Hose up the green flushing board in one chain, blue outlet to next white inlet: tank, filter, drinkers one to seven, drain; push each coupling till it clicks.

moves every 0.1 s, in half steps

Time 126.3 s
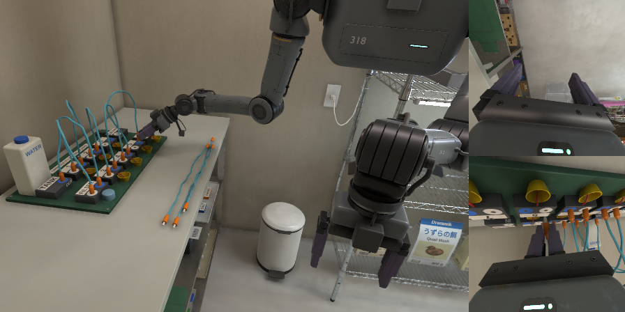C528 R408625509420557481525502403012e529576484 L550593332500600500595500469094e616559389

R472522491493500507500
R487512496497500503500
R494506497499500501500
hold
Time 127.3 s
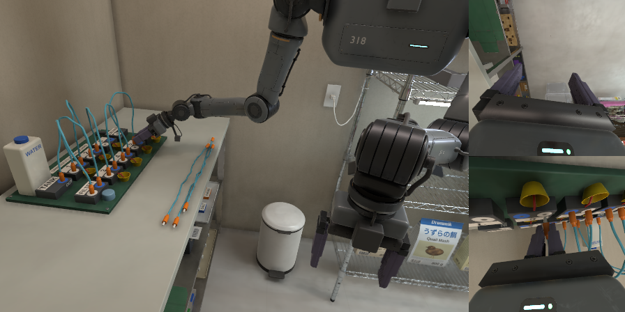C528 R405628509419555479525500403012e525576485 L550593332500600500595500469094e616559389

R503518500
R506522500499500499500
R507524499499500496500
R511532497500500492500
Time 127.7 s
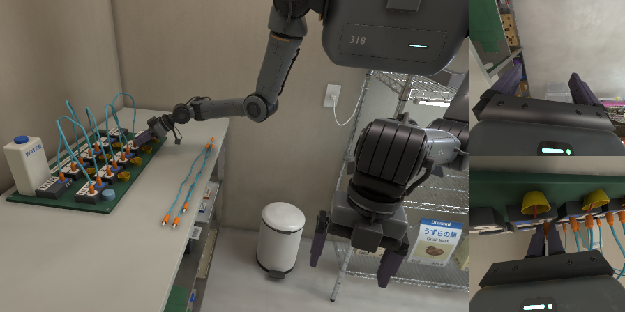C528 R406631509418554478525499403012e525576485 L550592332500600500595500469094e616559389

R516534496500500492500
R520540495499500490500
R523544495
R523542495499500487500
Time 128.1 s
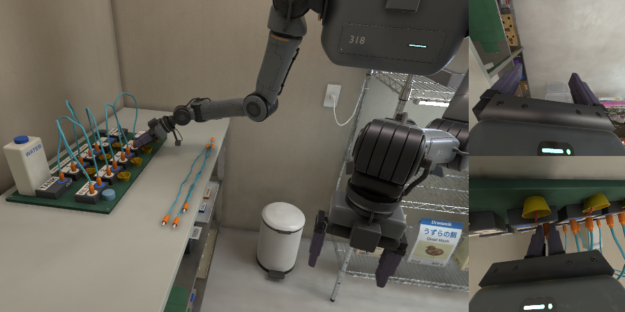C528 R406632509418553478525498403012e525575486 L549593332500600500595500469094e616559389

R523542495500500486500
hold
hold
hold
R511522497500500492500
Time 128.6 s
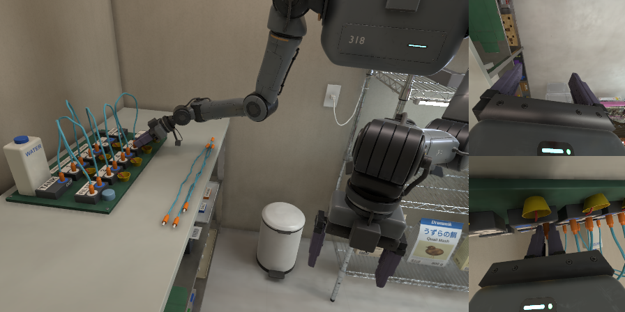C528 R406632509418553478525498403012e525576486 L549593332500600500595500469094e616559389

R503506500500500497510
R500502500500500500509
hold
hold
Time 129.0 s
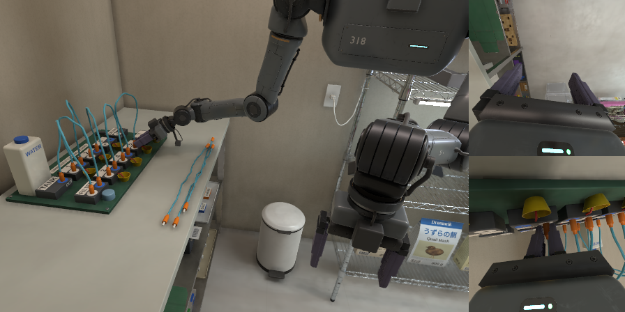C528 R406632509418553478525498403021e524576486 L550592332500600500595500469094e616559389

hold
hold
R504496501
R523486506501500499500e517504492
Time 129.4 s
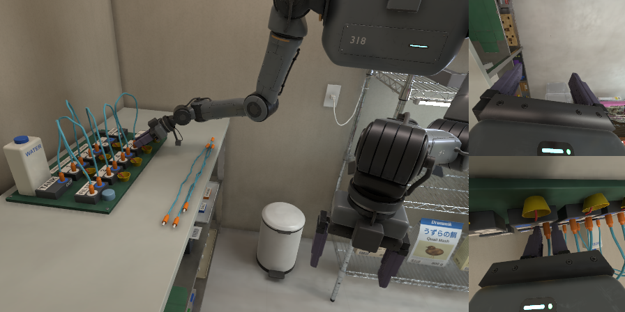C528 R407631509418553478525499403021e524575486 L550592332500600500595500469094e616559389

R546478513506498497500e538506491
R572476522523492489500e564506500
R589478531540488481500e579504507
R587488532551486475500e579498510
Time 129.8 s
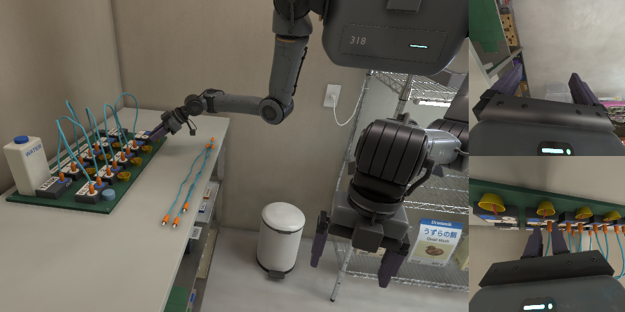C528 R423627515426565486532516407021e537577486 L550593332500600500595500469094e616559389

R580498531558484471500e573492512
R576502529560482470500e566488517
R575504531558480465500e560484522
R579504532554480461500e552480533
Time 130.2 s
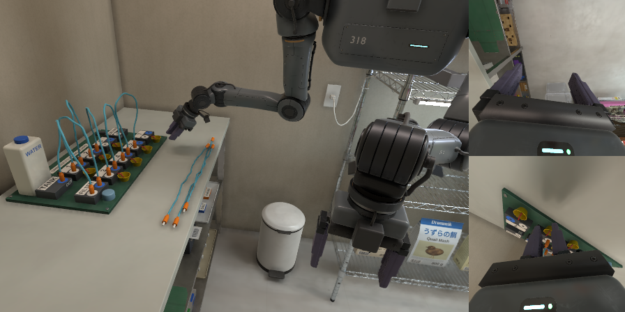C528 R440627521445583511552544427021e552574489 L550592332500600500595500469094e616559389

R579502532550480457500e543476544
R582502532543482450500
R583500531539482445500
R580498531535484441500
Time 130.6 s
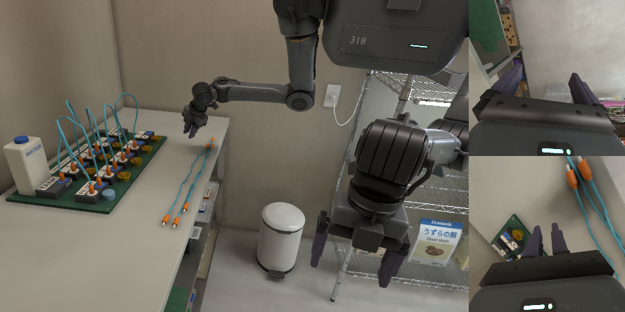C528 R459627528476591534578539451021e560569500 L550592332500600500595500469094e616559389

R580502531532486438500
R572510525531486440500
R562522524529486441500
R539530518523490452500
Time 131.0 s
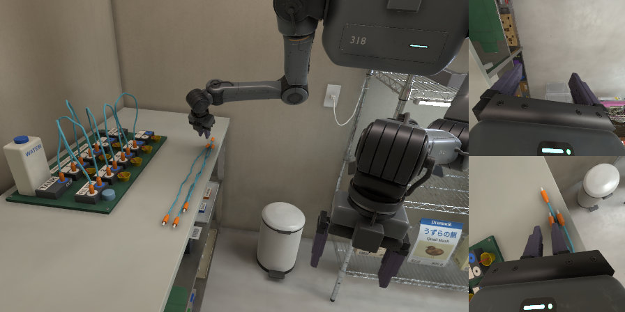C528 R474630534511584553594510466021e555566508 L550593332500600500595500469094e616559389

R518532510516494468500
R507522504510496482500
R504512501504498490500
hold
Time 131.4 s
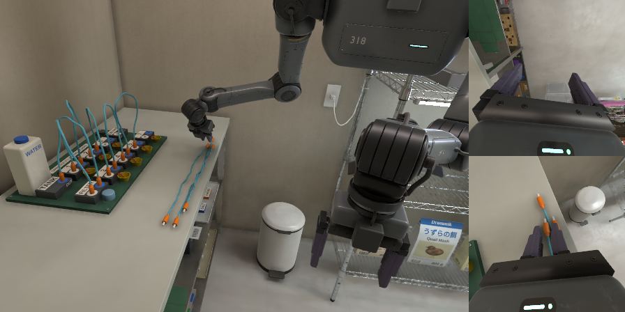C528 R475634535520578559595500469021e548565512 L550593332500600500595500469094e616559389

hold
hold
R501514510499510501500
R503524517496518501500
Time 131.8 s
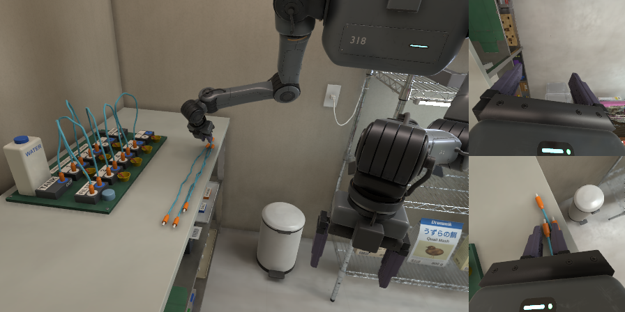C528 R476636536522579557593500464021e547565511 L550593332500600500595500469094e616559389

R501530516496516501500
R500532511497510503500
R494520506
R489506505
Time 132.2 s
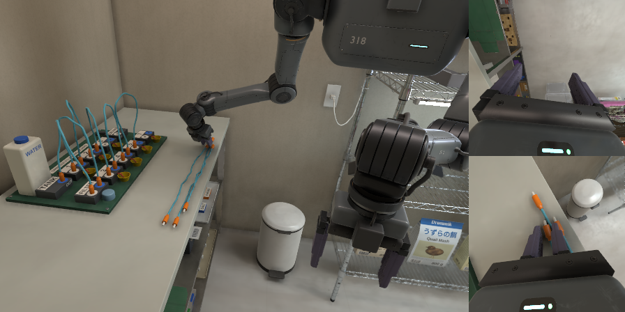C528 R475641538525580554591500458021e544566510 L550593332500600500595500469094e616559389

R484502504500500500500
R487502504
R493508501
R500516500
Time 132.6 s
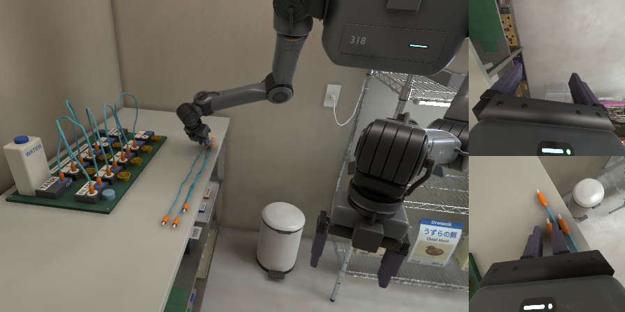C528 R472641539525580554591500458022e541566511 L550592332500600500595500469094e616559389

R506516500
hold
hold
hold
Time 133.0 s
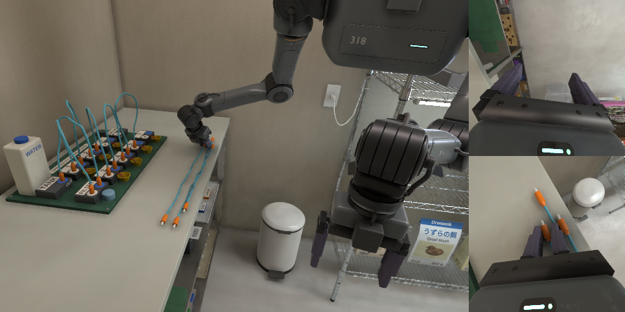C528 R473643539525580554591500458021e541566511 L550593332500600500595500469094e616559389

R499500499
hold
hold
hold
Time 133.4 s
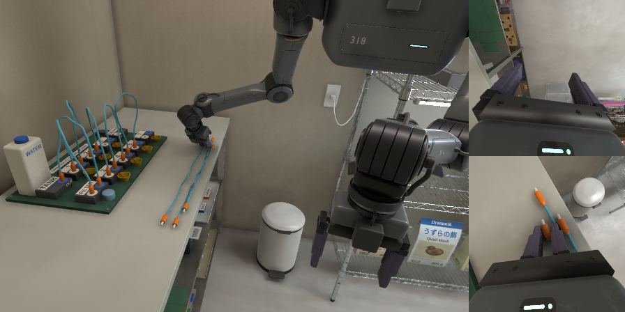C528 R473643539525580554591500458021e541566511 L550592332500600500595500469094e616559389

hold
hold
hold
R500500500500500500479
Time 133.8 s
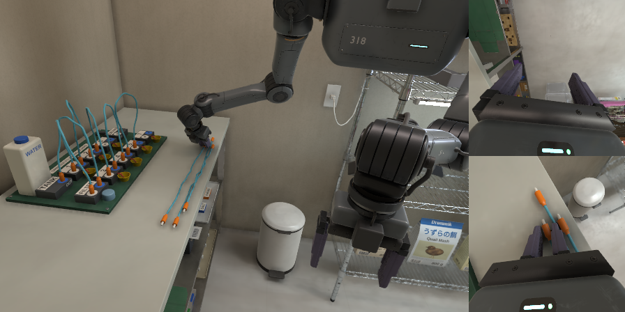C528 R473643539525580554591500458021e541566511 L550593332500600500595500469094e616559389

hold
hold
hold
hold
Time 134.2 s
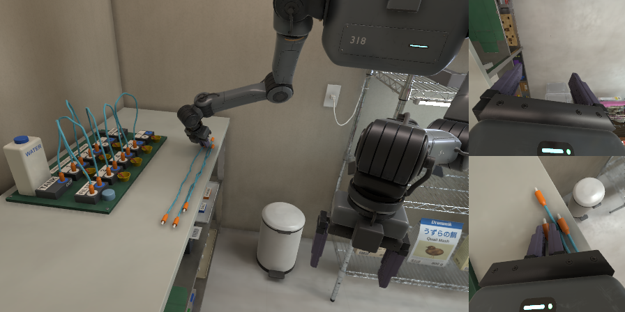C528 R473643539525580554591500458012e541566511 L550593332500600500595500469094e616559389

hold
hold
hold
hold
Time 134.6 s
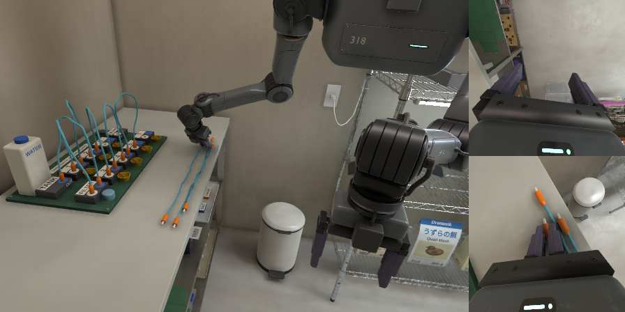C528 R473643539525580554591500458012e541566511 L550593332500600500595500469094e616559389

R496476496494506508500
R487452493488514520500
R469444485483522534500
R447448477475530546500
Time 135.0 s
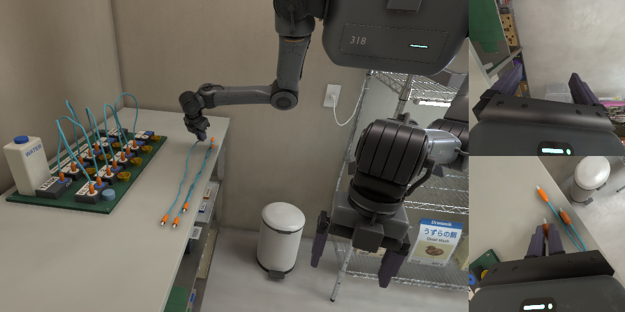C528 R470635537517588545585509449012e546570504 L550593332500600500595500469094e616559389

R431462469471534550500
R421476465470536552500
R416478468470536555500
R414478469471538556500
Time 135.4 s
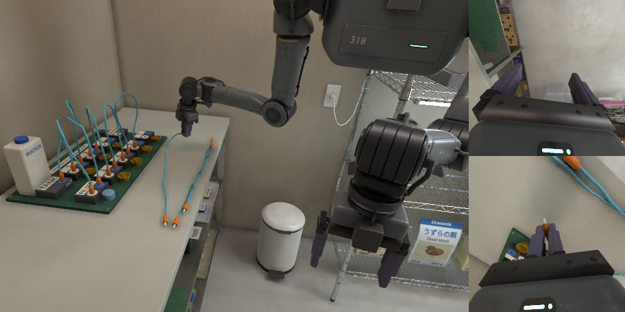C528 R450627529485597519557525421012e539577482 L550593332500600500595500469094e616559389

R416478468470538555500
R414476469470536555500
R414474469471536553500
R414476472471536553500
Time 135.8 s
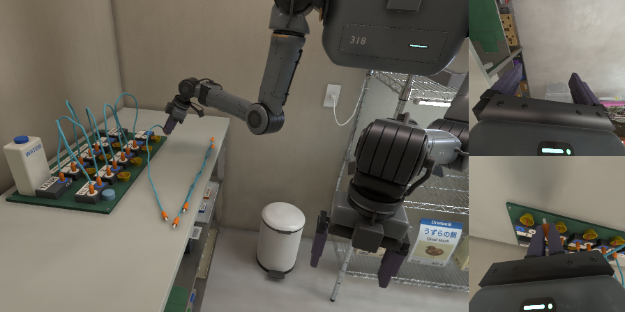C528 R431622522450586507522520405012e526578461 L550593332500600500595500469094e616559389

R411486478471536553500
R408498480472534552500
R417516489477528542500
R429532496484520529500
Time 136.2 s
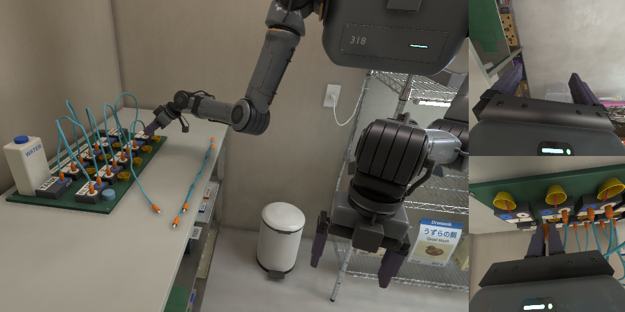C528 R413624519424565507494503400012e513574451 L550592332500600500595500469094e616559389

R450530501491512517500
R473522501497506508500
R487514501499502504500
R496508501
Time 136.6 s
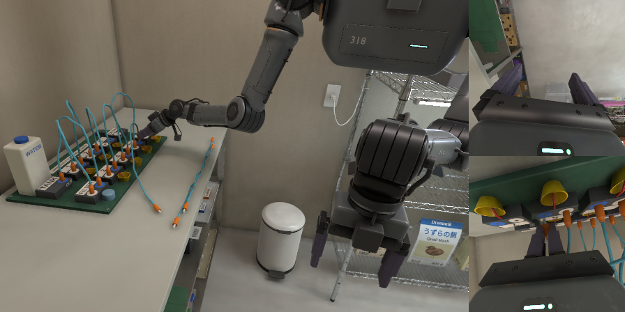C528 R407628519421560508490500401012e510573453 L550593332500600500595500469094e616559389

R499502501
hold
hold
hold
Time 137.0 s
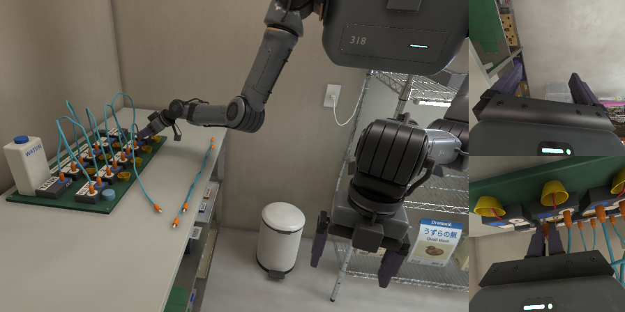C528 R407628519421560508490500401012e510573453 L550593332500600500595500469094e616559389

hold
hold
R500504500490500504500e498502513
R499508499483500505500e501504527
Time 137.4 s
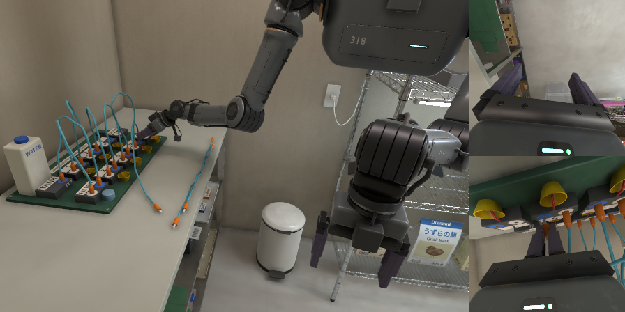C528 R407629519420559505490495401012e510573454 L550592332500600500595500469094e616559389

R501514499487500504500e507506527
R504520499494500500500e511506520
R507524496497500497500e514506514
R510530493497500494500e514506512
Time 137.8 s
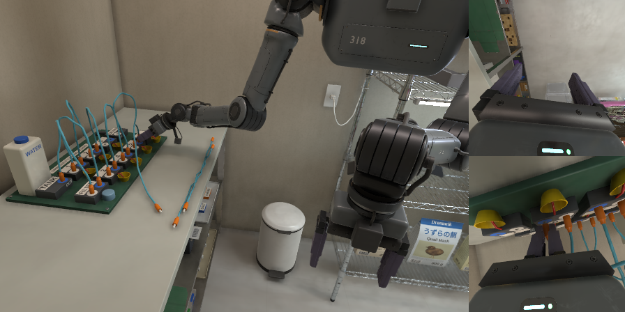C528 R407631519419558503490491401012e512574459 L550592332500600500595500469094e616559389

R513532490496500493500e510504507
R517538489494500491500
R517540486
R520540486495500489500
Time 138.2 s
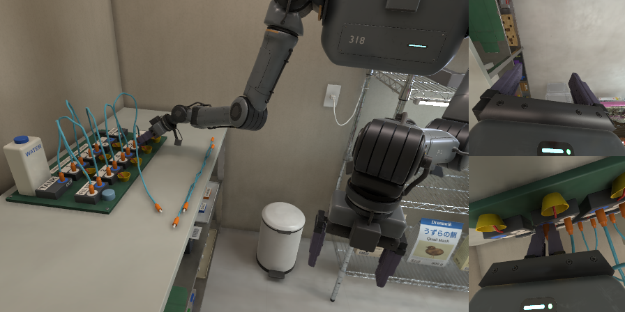C528 R407632519418558503489490401012e513575460 L550593333500600500595500469094e616559389

hold
hold
hold
hold
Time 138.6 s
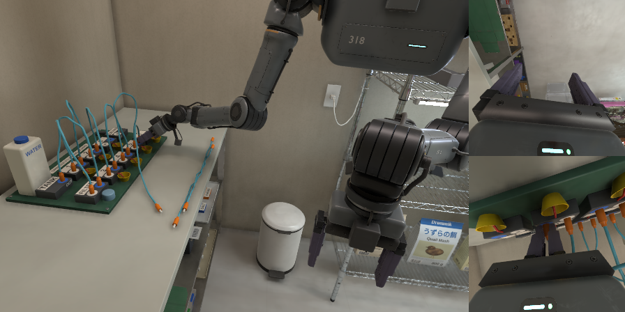C528 R407632519419558503489490401012e513575459 L549593333500600500595500469094e616559389

hold
R510522493497500494500
R503504500500500500510e503502509
R500500500500500500509e504502510
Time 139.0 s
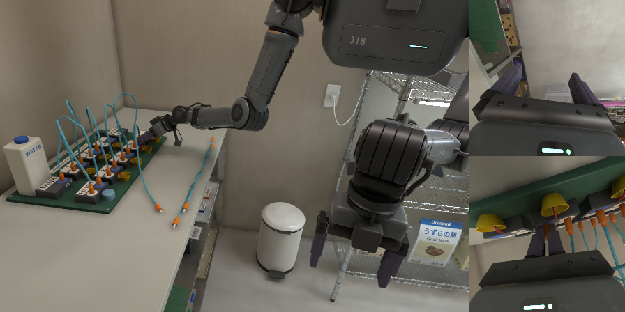C528 R407632519418557504489491401012e514575460 L550593332500600500595500469094e616559389

hold
R500500500
hold
hold
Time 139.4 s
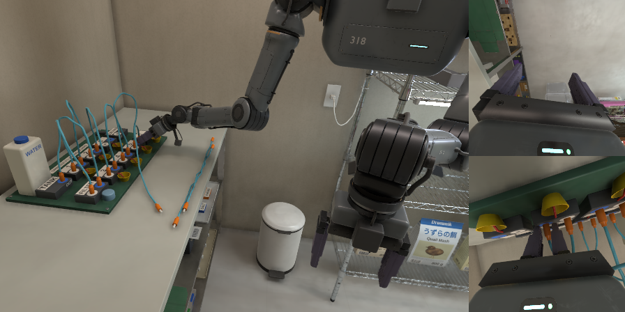C528 R407632519418557504489490401021e514575461 L550592332500600500595500469094e616559389

R503498500
R524484496
R545470487496502499503e537506472
R559466454484506498500e559508460
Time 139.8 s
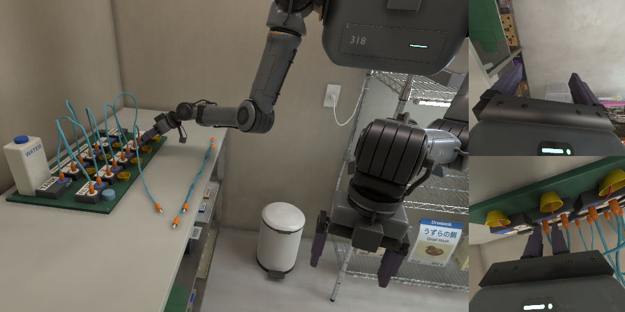C528 R414628517419558503487488402021e518576457 L550592332500600500595500469094e616559389

R558466419472510500500e557502439
R547476390460512499500e546492421
R536486376453514498500e544486421
R533492370452516491500
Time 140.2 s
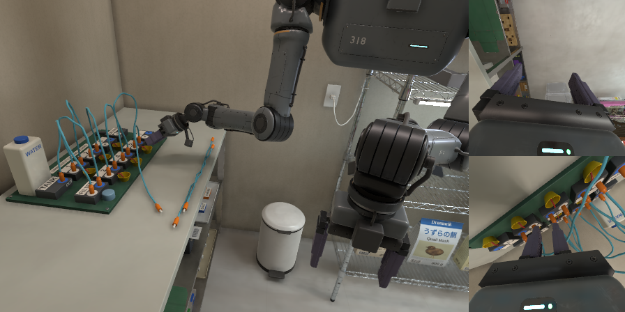C528 R424623493420560493477459412024e529575442 L550592332500600500595500469094e616559389

R533496370452518482500
R533500370452520468500
R536506376455518454500e503456417
R536510387458516446500e498464441
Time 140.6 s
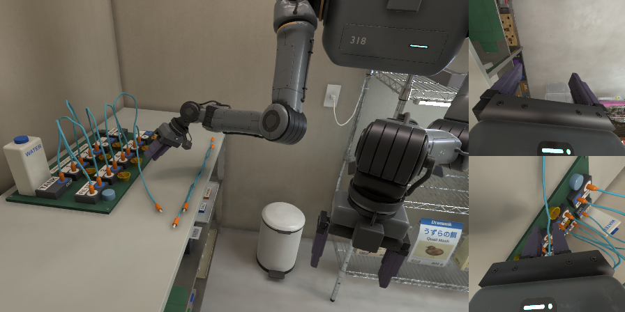C528 R431623468433573483455443431024e533567423 L550592332500600500595500469094e616559389

R534512397460514441500e507488482
R534512406463512436500
R537512411464510434500
R535508413464508434500
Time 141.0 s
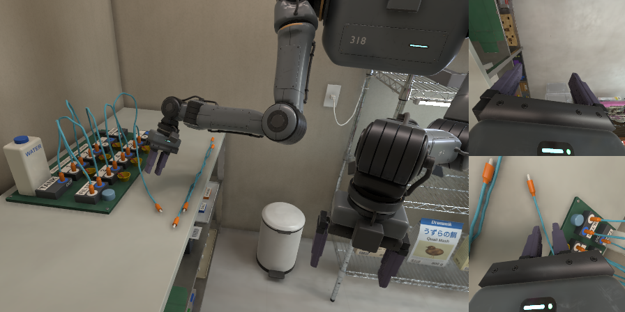C528 R440626444475588461421458455024e534567423 L550593332500600500595500469094e616559389

R532506413466508436500
R529514421466510436500
R526526432467510437500
R518532455472506452500
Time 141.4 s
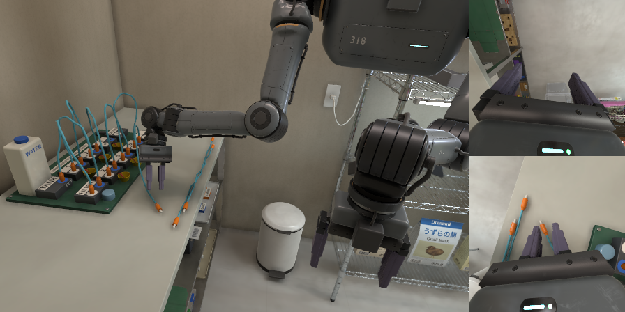C528 R446630428512579440406490468024e523567426 L550592332500600500595500469094e616559389

R510534479482504467500
R506526492489504480500
R503514497494502491500
hold
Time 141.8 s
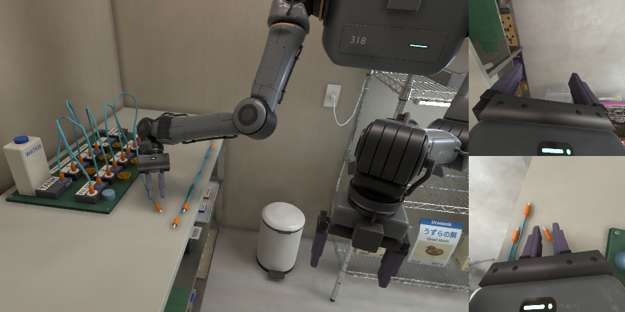C528 R447634426520572434404500471024e516567429 L550593332500600500595500469094e616559389

R500500500500500500500
R499500501
hold
hold
hold
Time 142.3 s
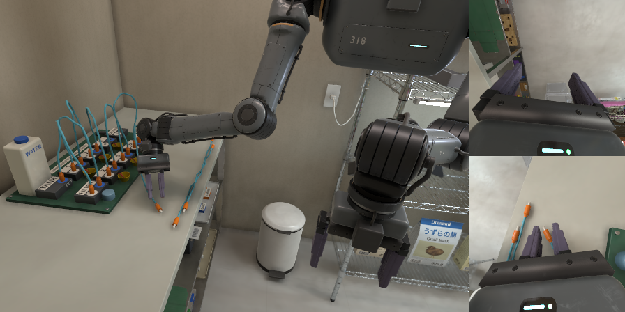C528 R447634426520572434404500471024e515567429 L550593332500600500595500469094e616559389

R501520501
R501540501499500499500
R501542501
R501532501
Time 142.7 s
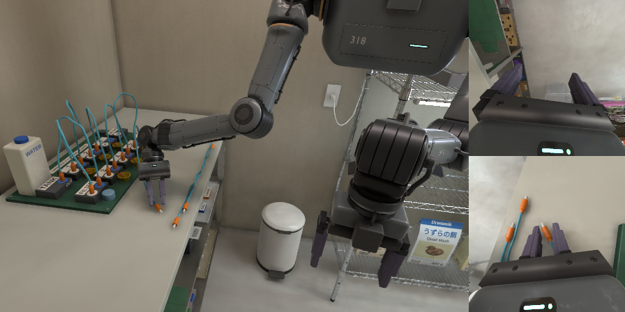C528 R447642426521572433404500471024e513567431 L550593332500600500595500469094e616559389

R501518501
hold
hold
R499500499500500500476
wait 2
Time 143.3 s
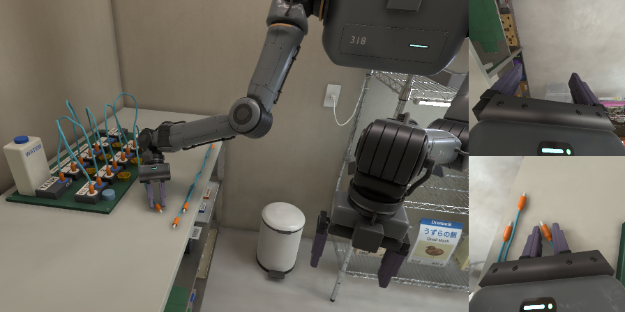C528 R447643426521572433404500471024e513568432 L550593332500600500595500469094e616559389

hold
hold
R501500499
hold
